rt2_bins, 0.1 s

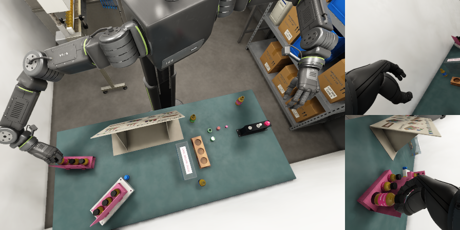R 109 -686 123, 37 -32 -87, 64 77 -1, 19, tips 13 23 105, 20 55 106, 5 54 105, -8 35 50, -18 34 46. L 493 186 367, 25 -37 -89, -61 66 -44, 37, tips 13 -15 104, 20 -64 105, 5 -65 105, -8 -33 55, -18 -33 50. Base. Camera 476 -282 853, -32 20 -93, 56 83 -1

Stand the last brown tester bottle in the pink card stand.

0 128 128 128 128 128 128 243 128 128 128 128 128 128 128 129 127 128 128 128 128 128 128 128 128 128 128 128 128 135 128 128 128 128 128 128 128 128 128 128 128 128 128 128 128 128 128 128
